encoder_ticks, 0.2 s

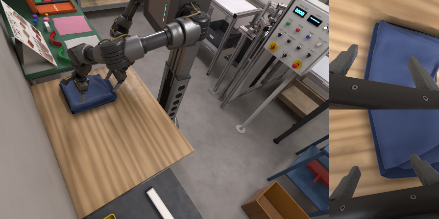R joints 29 2 -78 100 1 -97 -112, 413 63 157, 49 1 -87, 15 -99 7, 92. L joints 82 8 -117 71 -53 -9 -16, 603 89 163, 20 -6 -98, 15 -98 9, 92. Torso joints 939. Base. Camera 618 882 1048, -39 -47 -79, -88 43 18
2379,2072,1159,3187,2056,942,776,92,2977,2135,720,2861,1444,1949,1871,92,939,0,0,2048

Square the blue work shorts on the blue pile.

2398,2094,1141,3250,2052,902,797,96,3004,2130,741,2854,1410,2000,1873,96,939,0,0,2048
